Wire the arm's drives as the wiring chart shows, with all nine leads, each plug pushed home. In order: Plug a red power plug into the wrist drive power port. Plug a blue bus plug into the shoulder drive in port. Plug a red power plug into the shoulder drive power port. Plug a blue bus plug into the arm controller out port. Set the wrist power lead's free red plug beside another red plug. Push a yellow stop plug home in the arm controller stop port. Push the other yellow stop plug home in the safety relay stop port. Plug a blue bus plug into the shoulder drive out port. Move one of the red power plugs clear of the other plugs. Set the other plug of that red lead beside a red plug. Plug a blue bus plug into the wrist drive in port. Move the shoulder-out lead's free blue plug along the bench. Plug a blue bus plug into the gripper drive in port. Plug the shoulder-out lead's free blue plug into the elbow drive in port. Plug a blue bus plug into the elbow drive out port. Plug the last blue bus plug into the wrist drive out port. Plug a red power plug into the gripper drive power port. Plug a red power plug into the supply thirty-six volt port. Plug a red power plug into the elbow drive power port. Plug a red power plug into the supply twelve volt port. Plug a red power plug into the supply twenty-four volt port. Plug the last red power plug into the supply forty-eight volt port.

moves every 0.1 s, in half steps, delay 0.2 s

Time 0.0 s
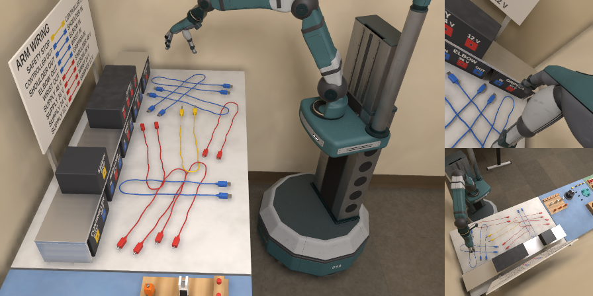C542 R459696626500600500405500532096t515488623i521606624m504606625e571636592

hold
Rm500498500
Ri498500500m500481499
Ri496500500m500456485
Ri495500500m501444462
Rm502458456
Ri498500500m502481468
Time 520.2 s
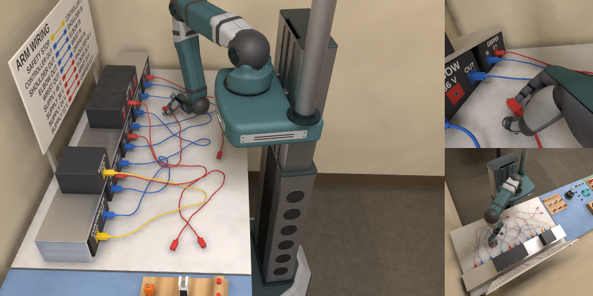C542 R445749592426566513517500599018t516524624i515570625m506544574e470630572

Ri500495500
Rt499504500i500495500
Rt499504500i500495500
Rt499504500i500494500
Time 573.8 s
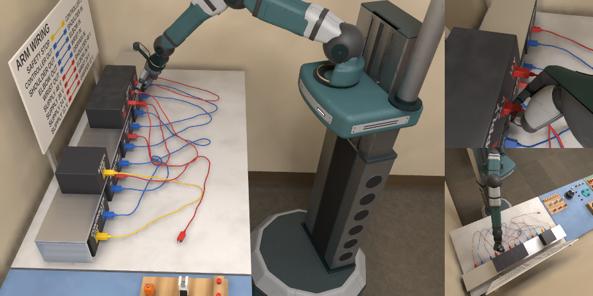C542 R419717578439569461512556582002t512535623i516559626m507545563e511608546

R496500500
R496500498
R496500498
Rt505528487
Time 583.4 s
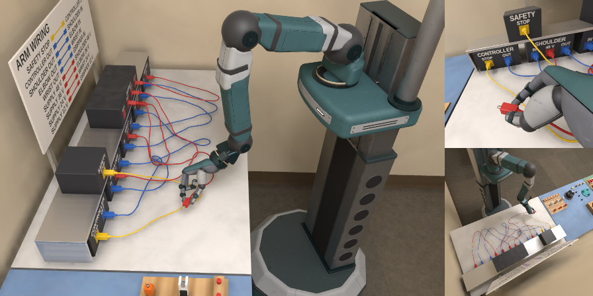C542 R476730456475565428410513543004t516532624i518557625m506545562e511606481

R504468592487534489500t505530487i505471485
R499472590487534489500t505532486i506470484
R491476588489534489500t505531486
R481480587489534489500
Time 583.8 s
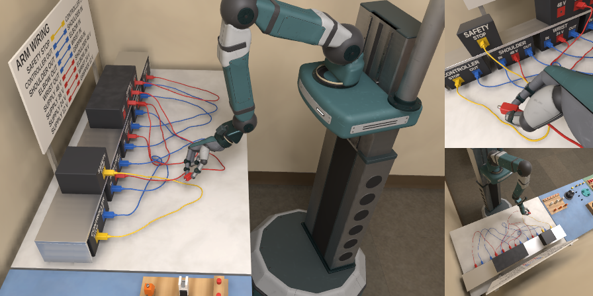C542 R476723475464561430425526561004t516533624i517557625m506545562e511598493

R471484586487536489500
R465488588487536491500
R462490590489534491500
R460490592489534491500
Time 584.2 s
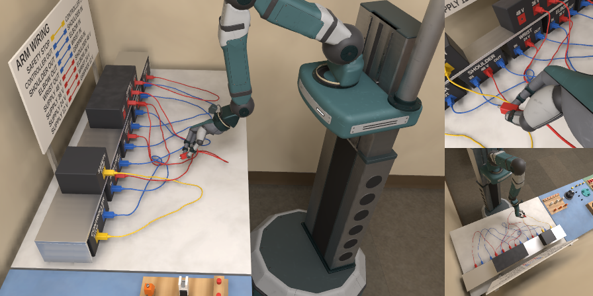C542 R472718493451558435446538575003t516533624i516557625m506545562e512591506

R460490592486534493500
R460488594486536493500
R458488594486534493500
R456490596486534493500
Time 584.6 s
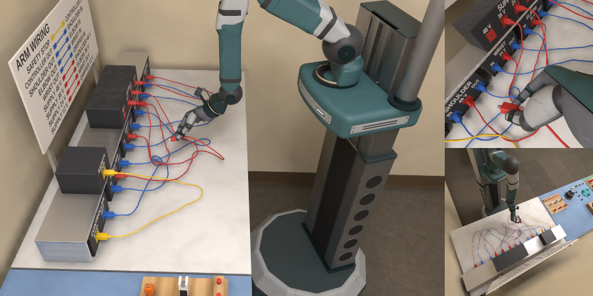C542 R463716512439555443468548581003t517533624i516557625m506545562e514587517

R444494591486530493500
R429498582488526495500
R420502567492518498500
R419508549496510498500
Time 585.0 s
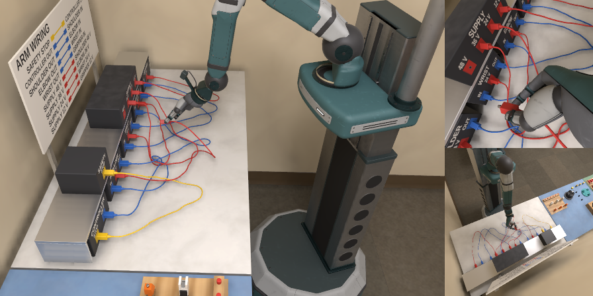C542 R452714531429553454491558581003t517533624i516557625m506545562e516586526

R426508538498506498500
R440506526498504500500
R463504518
R485502509t504528488i506472486
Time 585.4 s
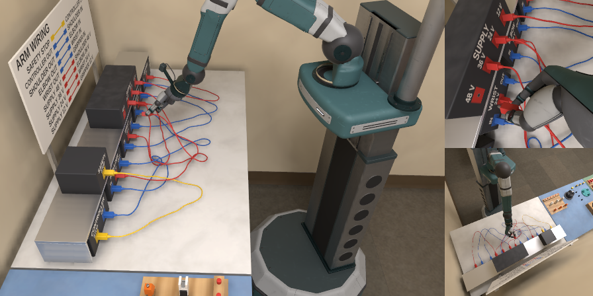C542 R435715541426553458500562579003t517533624i516557625m506545562e513592530

Rt503521492i504478490
R500498502t502513496i503486495m500500499
hold
Rm500500501
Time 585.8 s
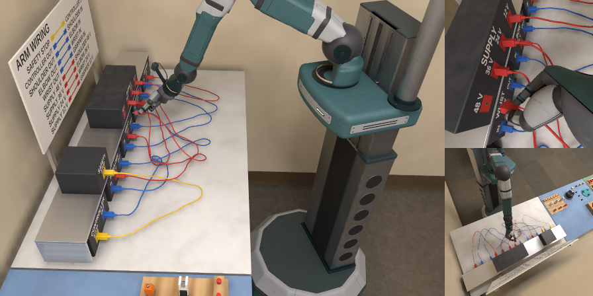C542 R430716543425552459500562578003t517533624i516557625m506545562e512595531

Ri501485494m500500501
hold
R498500500500500498500
R486506499502496496500
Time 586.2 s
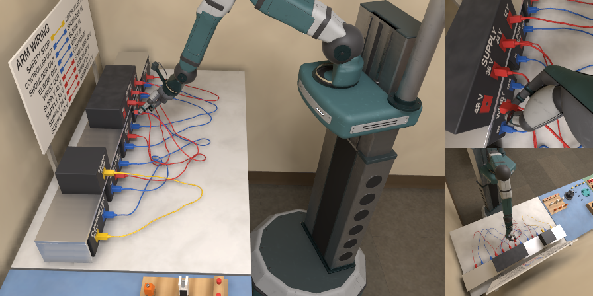C542 R430716544425552459500562578004t517532624i517558626m506545562e512595531

R474512500502494494500
R472510500502494494500
R478504501
hold
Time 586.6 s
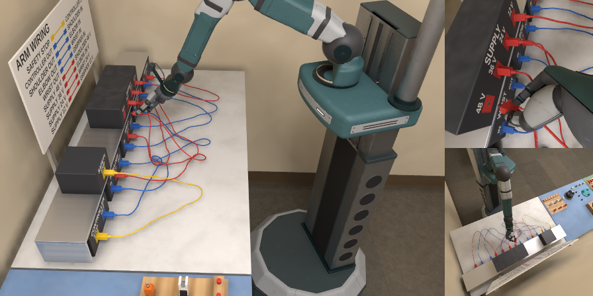C542 R427717543428554458500561579004t517532624i516557625m506545562e511597531

R498500500
R500500500
hold
hold
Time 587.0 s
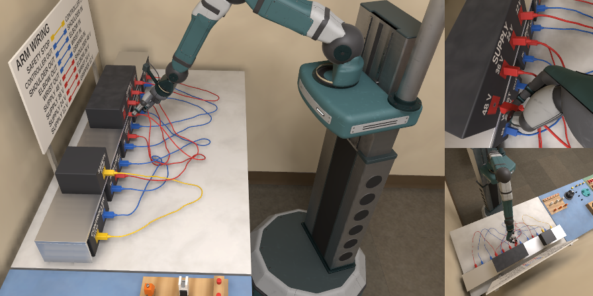C542 R424717543429556457500561579004t517532624i516557625m506545562e510598531

hold
R502500500502498504500
R504500500504496506500t500515495
R502500500506496506500
R498500500506496506500
hold
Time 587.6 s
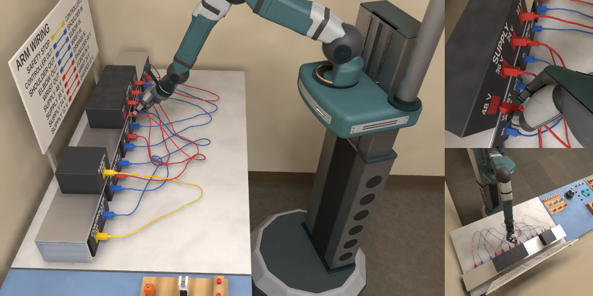C542 R424717543428555457497560580004t517532624i516557625m506545562e510598531

hold
R500500500500500502500
hold
hold
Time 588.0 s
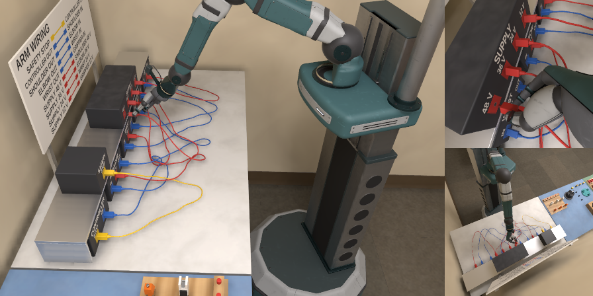C542 R424717544428554457494558581004t517532624i516557625m506545562e510599531

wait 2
R498500502
R494500502
R492502502
R492500502
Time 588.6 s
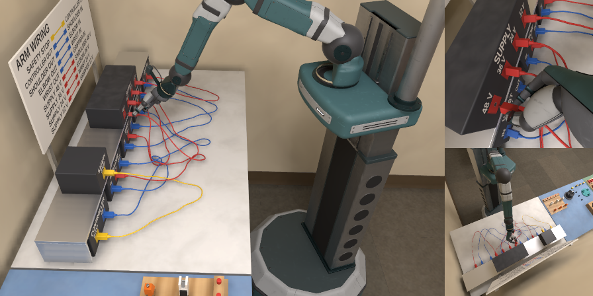C542 R424718544427553457494558581004t517532624i516557625m506545562e510599531

R494500502
R494500500
R494498500
R492498500
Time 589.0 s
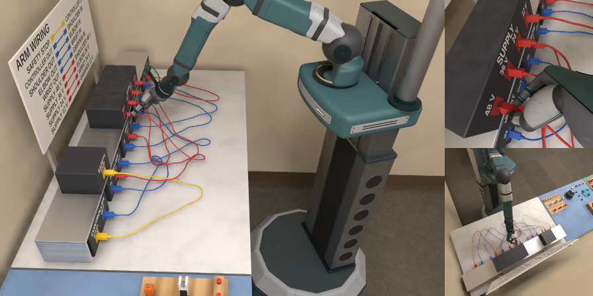C542 R422718544427553457494558581004t516532624i516557625m506545562e509600531

Rt502517494i503482492
Rt503521493i504478491
Rt504524491i505476489
Rt504527489i506473487
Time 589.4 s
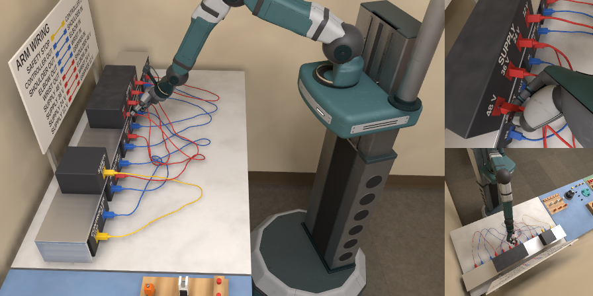C542 R422718544427553457494558581004t516532624i516558625m506545562e509600531

Rt504529487i506470484
R494498500t504531486i506469483
R490496495
R486492495
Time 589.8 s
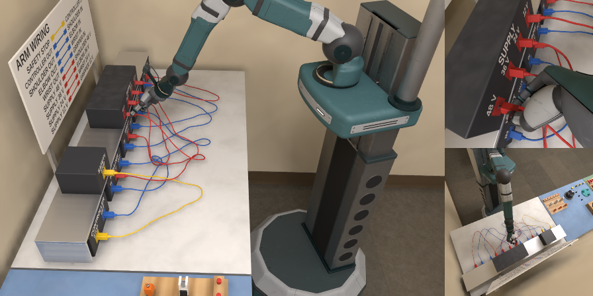C542 R422718544427553457494558581003t516533624i516557625m506545562e509600531

R482492495
R478494495
R476496493500498502500
R472494492t505529487
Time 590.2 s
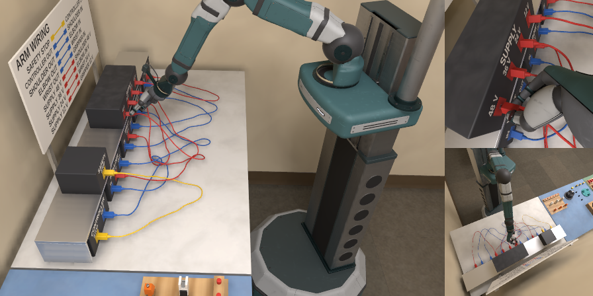C542 R421717544427553457494558581003t516534623i516558625m506545562e509600531

R470494494t504529487
R474496494
hold
R478496495
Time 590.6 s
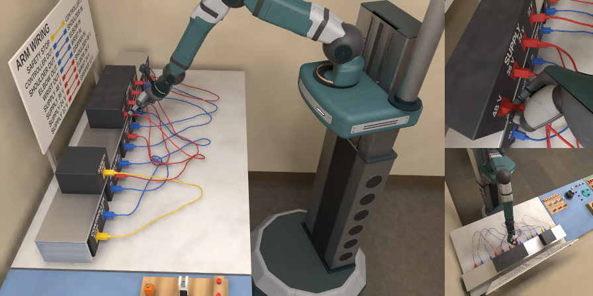C542 R419717543428554456494558581003t515534623i516558625m506545563e509601531

R484498495
R488498495
R492500498
R494500500500500502500
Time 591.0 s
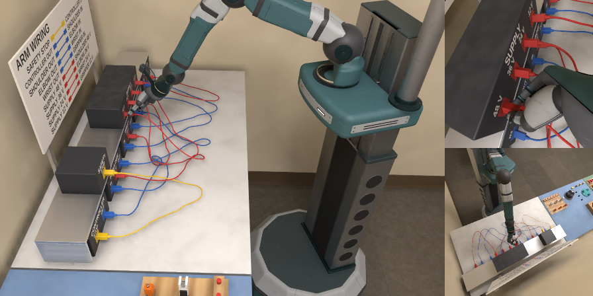C542 R419717543428554456494558581003t514534623i516559625m506545563e509601531

hold
hold
R498500500500500500500
hold
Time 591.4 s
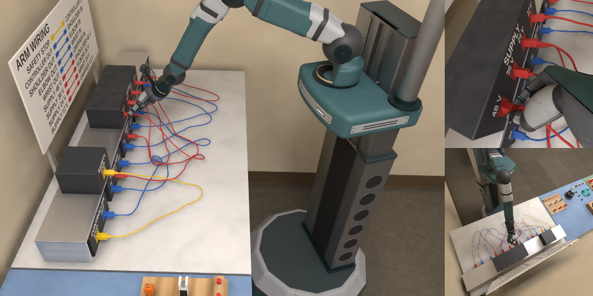C542 R419717544427553456494558581003t515534623i516558625m506545563e509601531

hold
R498500500
R500500500500500500500
hold
hold
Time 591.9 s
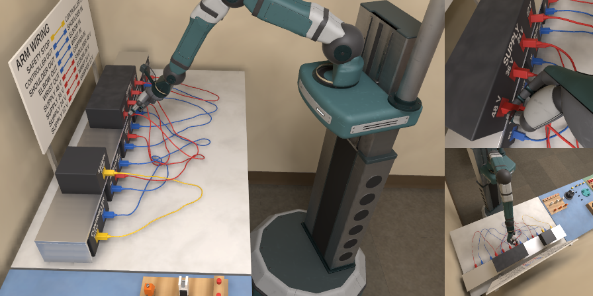C542 R420717544428554457495558581003t515534624i516558625m506545563e509601531

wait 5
Rt502529488i505470485
Rt501515495i502485494
Rt500499500i500501500
Rt500498500i500502500
Rt500496500i500504500
Rt500491500i499510500m500499503
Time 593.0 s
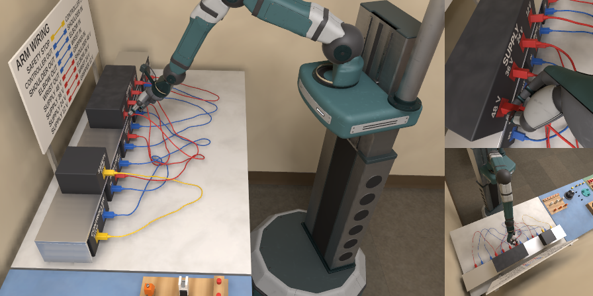C542 R420717544428554457495558581005t515533624i516559625m506545563e509601531

Rt500491500i499510500m500499504
Rt500495500i499506500m500499508
Rt500499500
R516494497m500500506
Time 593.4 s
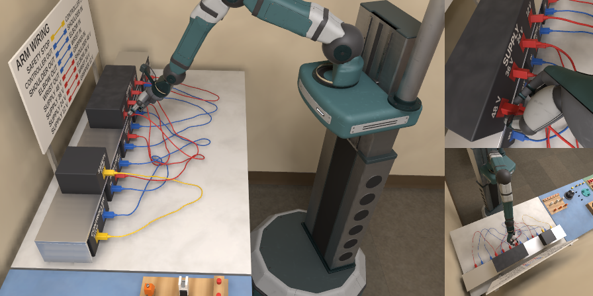C542 R420717544428554457495558581016t515525624i516568626m506544565e509601531

R540484494502500502500m500499503
R562466500m500500502
R577452511504500498500m500500502
R585456527506500494500
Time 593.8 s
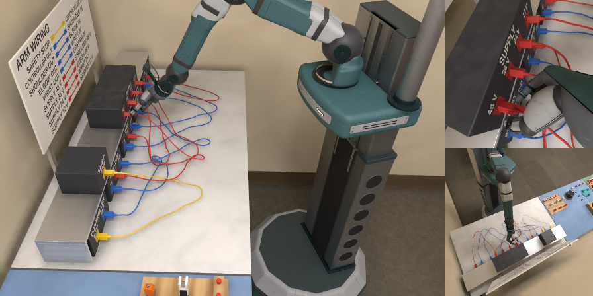C542 R424716543427553457494558581018t515523624i515570626m506543572e510598531

R590474542508500493500
R591488552510500493500
R593492554512500493500
R593494554511500491500
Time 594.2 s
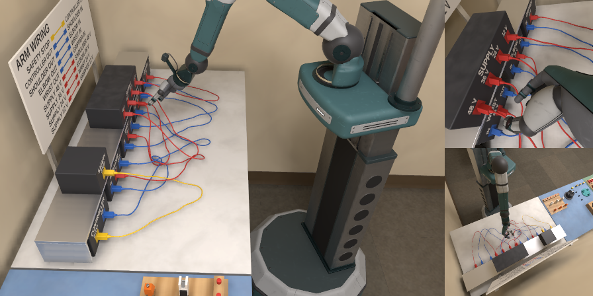C542 R441708549429557460496554584018t515524624i515570626m506543574e519585534

R593494554511502489500
R593494556511502489500
R593492556511502491500
R595492556509504491500
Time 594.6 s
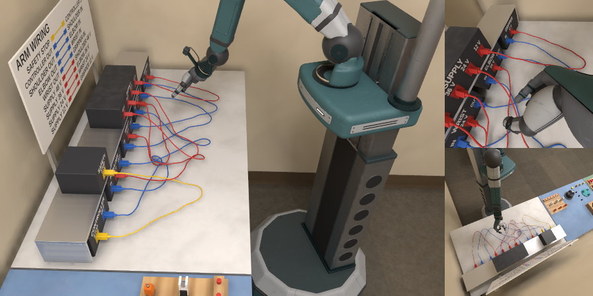C542 R461706561432564465499547588018t515524624i515570626m506543574e526578540

R595494556509506489500
R595494556509506489500
R595494558507506488500
R595494558507508488500
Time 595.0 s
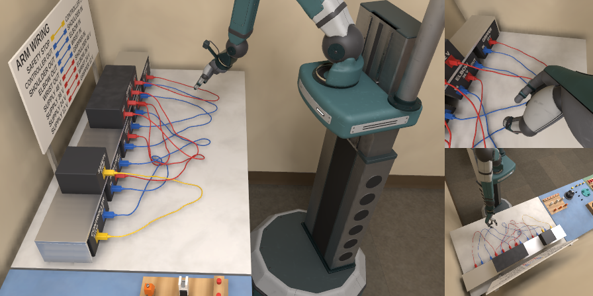C542 R481705572436571471505541591018t515524624i515570626m506543574e535573547

R597494558507508488500
R597494558505510488500
R597494558505510486500
R597494556505510486500
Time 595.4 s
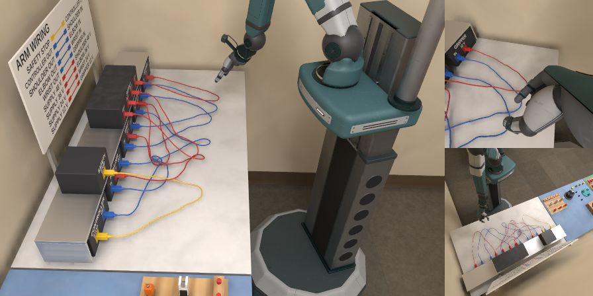C542 R501704584441578479513535593018t515524624i515570626m506543574e545569553

R597494558505510488500
R595494558503510488500
R591494554501510488500
R579494547501508490500
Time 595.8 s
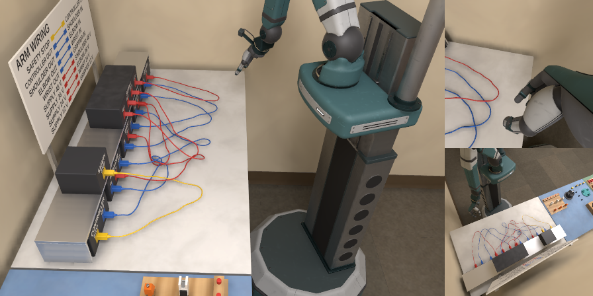C542 R520703596447583486522530593018t515524624i515570626m506543574e556566558

R566496538500506492500
R544498527500504494500
R523500513
hold
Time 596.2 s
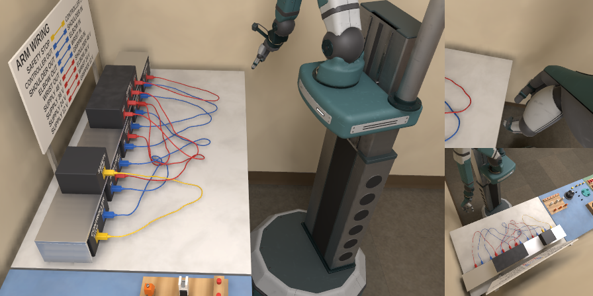C542 R536702606452587489530528591018t515524624i515570626m506543574e565565561

hold
hold
hold
hold
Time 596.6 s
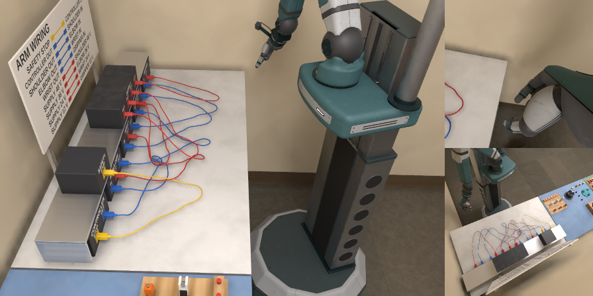C542 R539702608453588490531527591018t515524624i515570626m506543574e567565561

hold
hold
hold
hold
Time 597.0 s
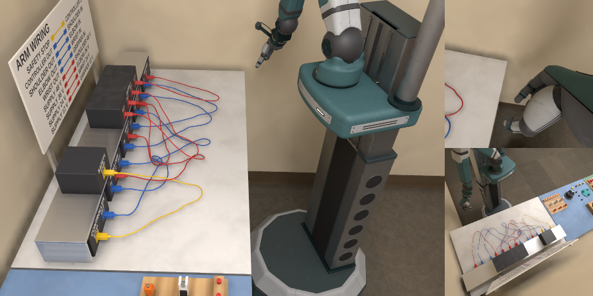C542 R539702608453588490531527591018t515524624i515570626m506543574e567565561

hold
hold
hold
hold
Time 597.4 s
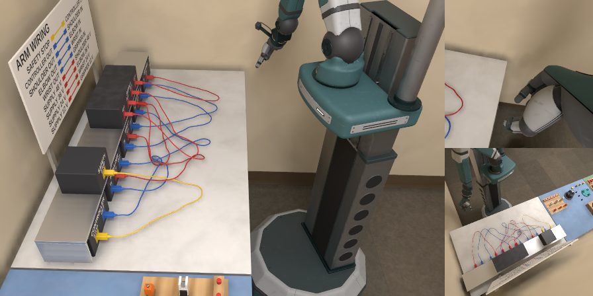C542 R539702608453588490531527591018t515524624i515570626m506543574e567565562

done
